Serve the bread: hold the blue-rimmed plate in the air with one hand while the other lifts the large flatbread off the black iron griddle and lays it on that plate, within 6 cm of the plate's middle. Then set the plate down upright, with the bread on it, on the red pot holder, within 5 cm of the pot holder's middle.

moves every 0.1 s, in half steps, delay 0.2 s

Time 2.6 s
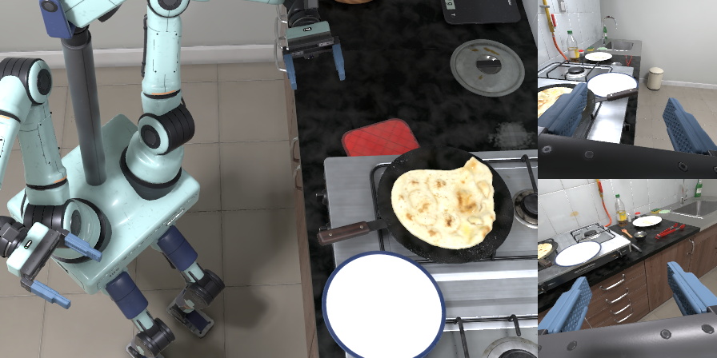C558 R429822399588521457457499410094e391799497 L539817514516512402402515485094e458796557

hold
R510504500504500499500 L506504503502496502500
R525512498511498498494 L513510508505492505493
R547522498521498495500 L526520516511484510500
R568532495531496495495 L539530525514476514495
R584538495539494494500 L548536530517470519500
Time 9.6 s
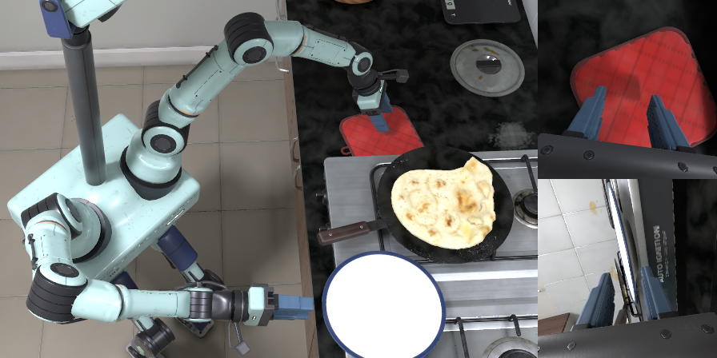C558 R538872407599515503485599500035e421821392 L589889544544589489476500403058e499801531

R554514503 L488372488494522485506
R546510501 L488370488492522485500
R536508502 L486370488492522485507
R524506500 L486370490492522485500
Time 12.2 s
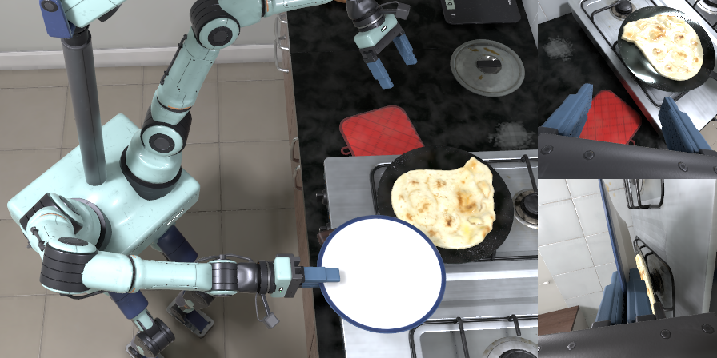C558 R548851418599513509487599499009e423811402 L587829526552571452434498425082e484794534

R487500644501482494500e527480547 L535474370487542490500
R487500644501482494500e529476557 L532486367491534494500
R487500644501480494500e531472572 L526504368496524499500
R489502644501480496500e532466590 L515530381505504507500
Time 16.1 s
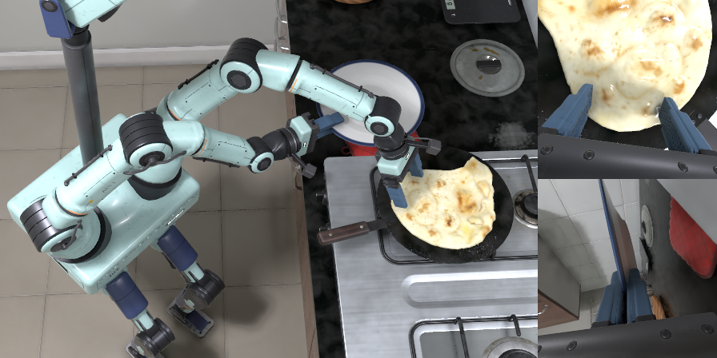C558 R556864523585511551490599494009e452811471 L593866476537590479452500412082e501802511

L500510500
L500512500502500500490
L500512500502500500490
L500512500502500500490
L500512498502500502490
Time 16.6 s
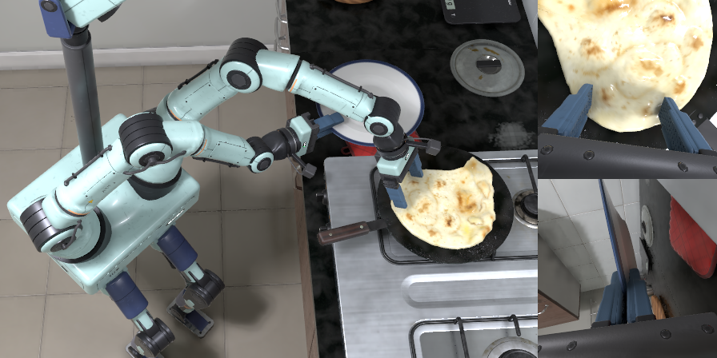C558 R556864523585511551490599494009e452811471 L593866476538590479452500412081e501802511

L500512500502500502490
L500512500502500502490
L500512500500500502490
L500512500500500500490
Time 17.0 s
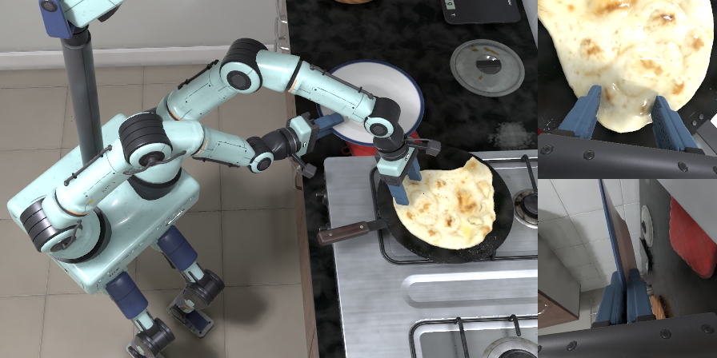C558 R556864523585511551490599494009e452811471 L593867476538590479452500412055e501802511

L498512500500500500490
L498512498502500502490
L498512498502500502490
L500512498502500502490
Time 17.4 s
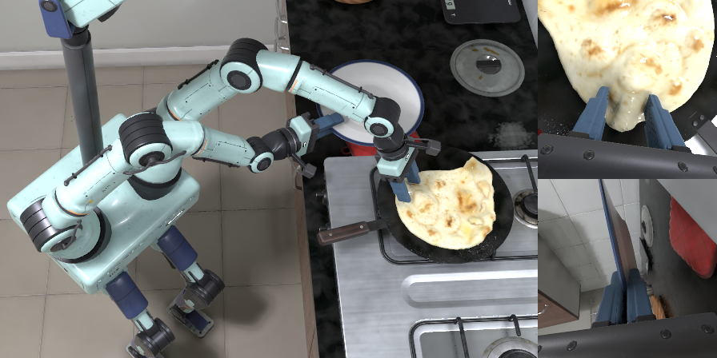C558 R556864523585511551490599494009e452811471 L593867476538590479452500412037e501802511

L498512500500500502490
L498514500500500502490
L498514500500500502490
L498512500502502502490
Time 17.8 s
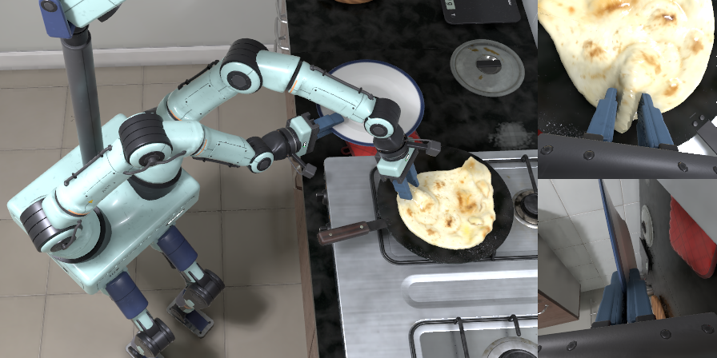C558 R556864523585511551490599494009e452811471 L593867476538590479452500412020e501802511

L498512500502502502490
L498514500502500502493
L498514500502500502494
hold
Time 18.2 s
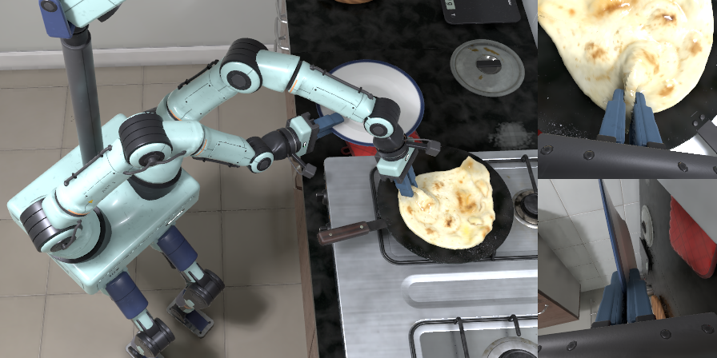C558 R556864523585511551490599494009e452811471 L593867476538590479452500412012e501802511

hold
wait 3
L502482498496500497500
L503460496493500493500
L507426495490500486500
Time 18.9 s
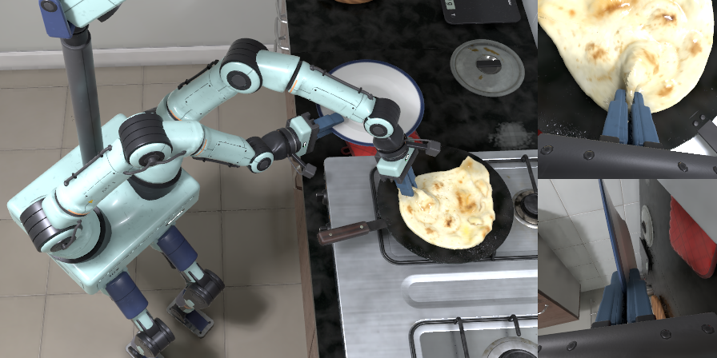C558 R556864523585511551490599494009e452811471 L593867476538590479452500412008e501802511

L507398493489500480500
L505380495487500478500
L500372498485500477500
L495370503485502477500
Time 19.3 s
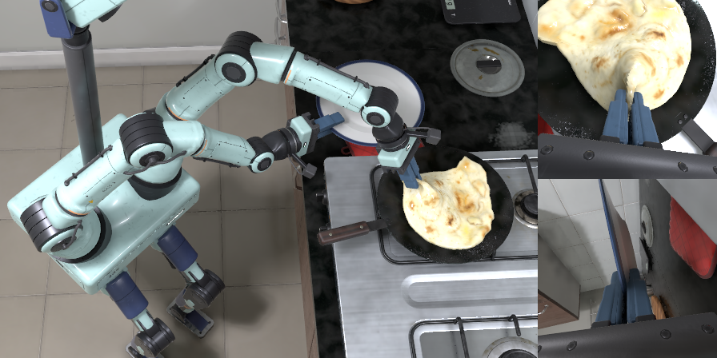C558 R557864523585511551490599494009e452811471 L594855475545586475452500412008e498800514

L489370506485504477500
L486370514487504478500
L484372524487502478500
L488390551489498480500
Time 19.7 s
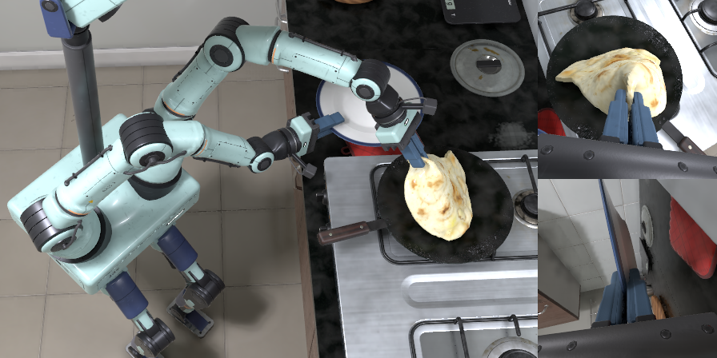C558 R557864523585511551490599494009e452811471 L594834476555577468451499413008e493796521

L493414580490492484500
L499448605494488489500
L505478620497486493500
L509500629499484496500
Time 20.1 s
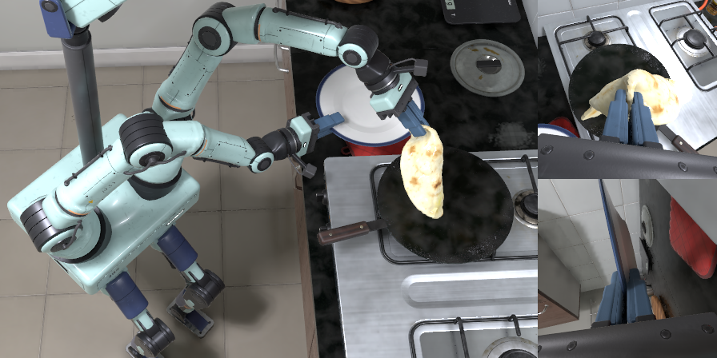C558 R556864523585511551490599494009e452811471 L592817484563569465452499412007e487794529

L511508633500482498500
L511512631500482498500
L511512631500482498500
L511512631498482498500
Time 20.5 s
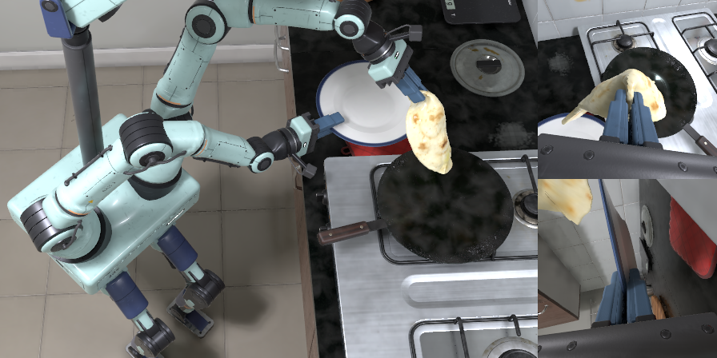C558 R557864523585511551490599494009e452811471 L593816506568567470460499408007e482794537

L509512631498482500500
L503516628500482500500e492506525
L493526616500484500500
L473544579502488502500
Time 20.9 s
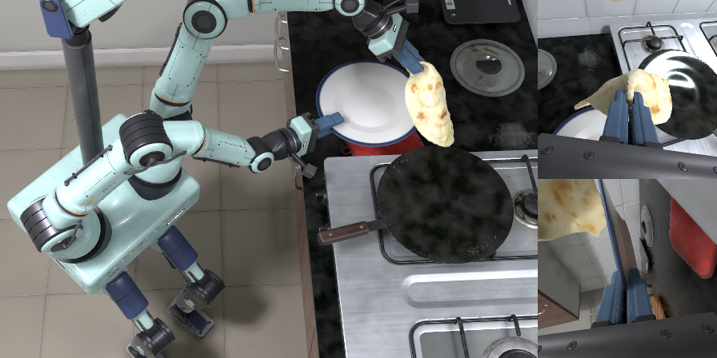C558 R557864523585511551490599494009e452811471 L595819530571567478471499404007e480794542

L453560537501492504500
L439568498501496506500e438490522
L433568479503498507500e436486506
L433566473503500507500e443482489
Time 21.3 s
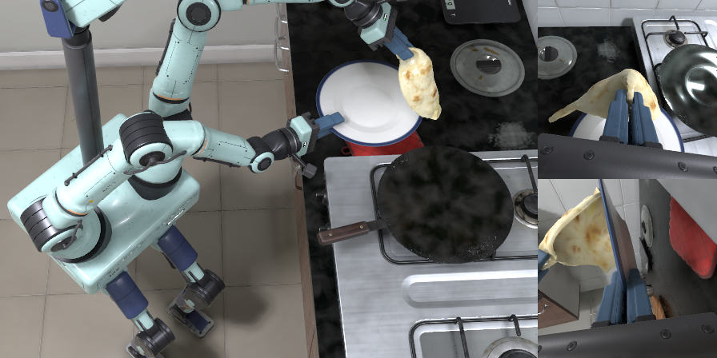C558 R557864523585511551490599494009e452811471 L589827540571568482477499403007e473794547

L433566475503500509500e448484481
L435566477502500511500e455484476
L436568481502500512500e462486473
L439566488504500515500e469486469
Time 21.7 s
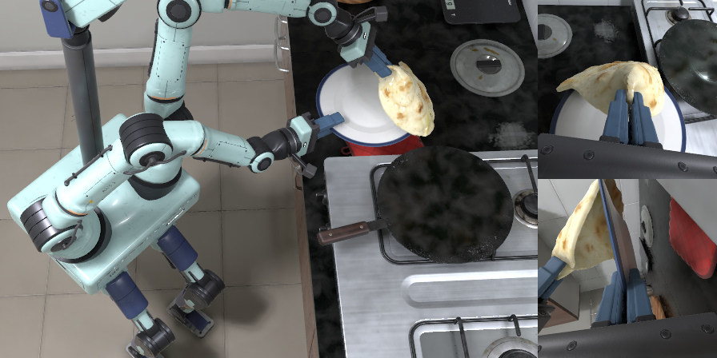C558 R556864523585512551490599494009e452811471 L579839536568572484477499403007e464791545

L440564492504500515500e475488470
L446562495503500517500e482492477
L450560498503500517500
L453558500503500517500
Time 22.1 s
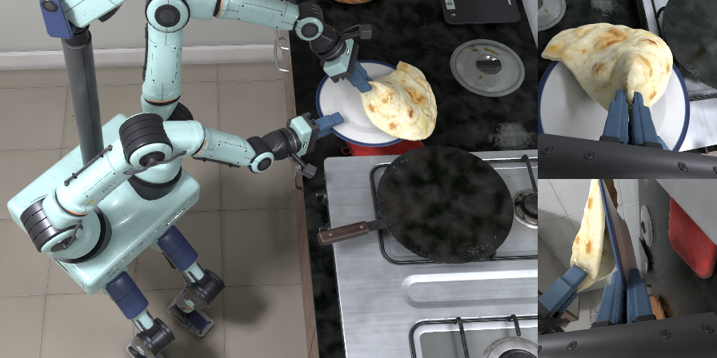C558 R556864523585512551490599494009e452811470 L570848534563576485477500403007e460790541

L457554503503500517500
L461548504503500517500
L469540503504500515500
L481526503
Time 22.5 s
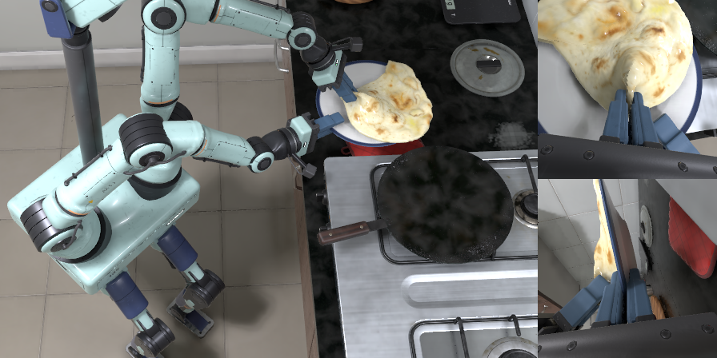C558 R556864523585512551490599494009e452811470 L562859534554583487477499403007e458789539

L489514502
hold
L498500500500500502500
hold
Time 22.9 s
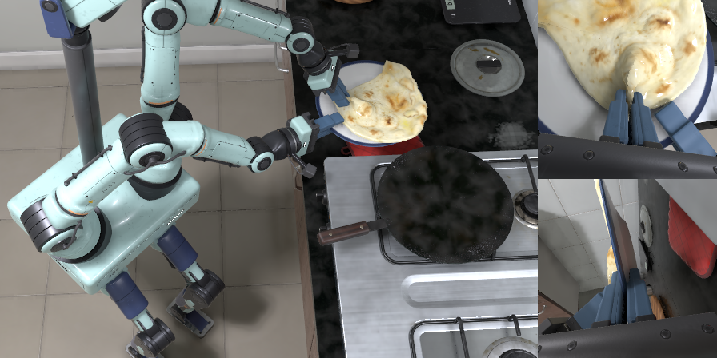C558 R556864523585512552490599494009e452811470 L559862535551585488477499403007e458789539

hold
hold
L498500500500500500528
hold
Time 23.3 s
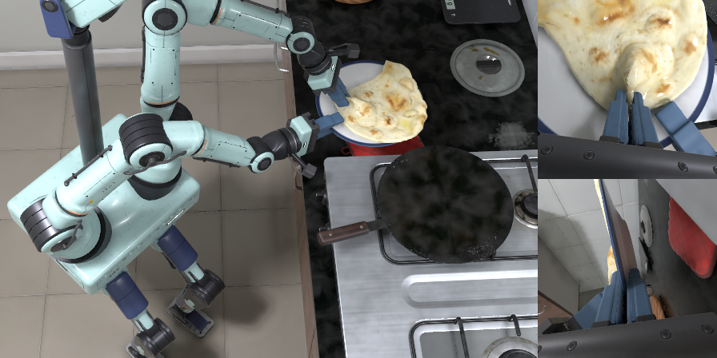C558 R556864523585512552490599494009e452811470 L559862534550585487477499403007e458789539

hold
hold
L500500500
hold
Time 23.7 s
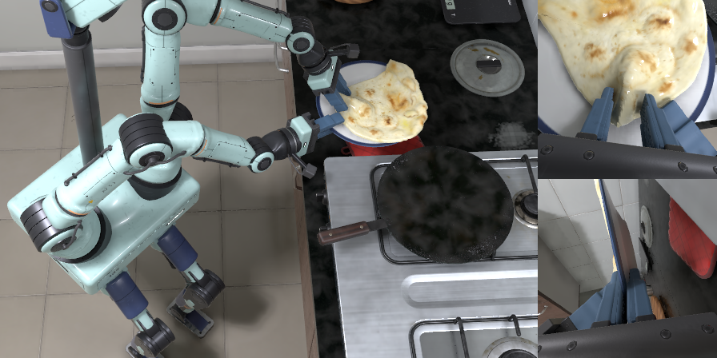C558 R556864523585512551490599494009e452811470 L559862535550585488477499403035e458789539

L494490501
L483470505e475496492
L472456512494498499500e461496494
L467452519482494497500
L468462523470490497500
L477478529460486497500
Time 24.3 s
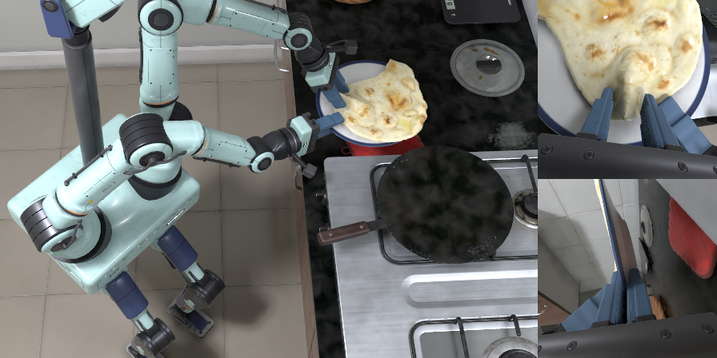C558 R556864523585512551490599494009e452811470 L556858536551585487478498403035e453788538

L485492530456484499500
L489500531456484499500
L491502529456484497500
L491500531456484497500
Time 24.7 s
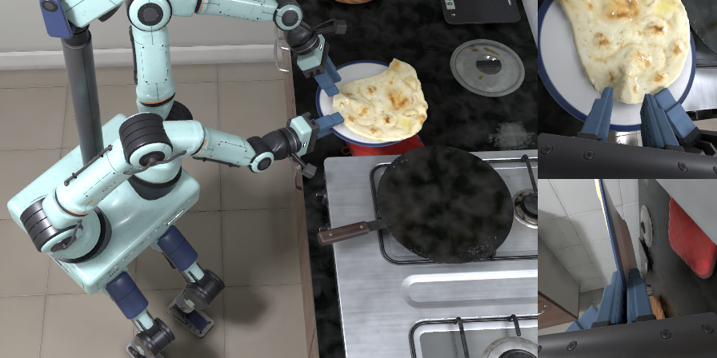C558 R556864523585512551490599494009e452811470 L553854540553581475484480403035e449790543

L491500531456484497503
L491500531456484497500
L491498531456484497500
L489498531456484497500
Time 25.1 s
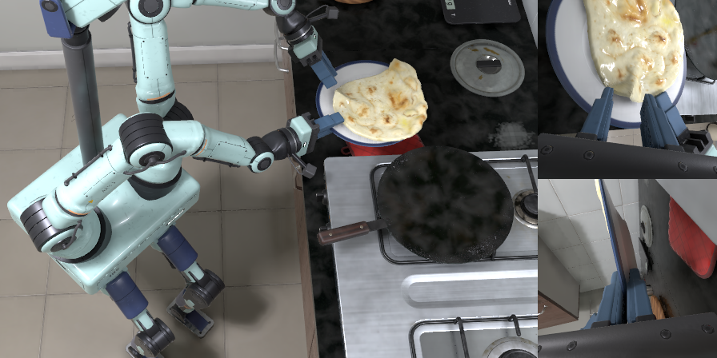C558 R556864523585512551490599494009e452811470 L551854545558570458493453412039e447794552

L489498533458484497500e479530551
L491498533458484497500
L491498533456484497500
L491498533456484497500
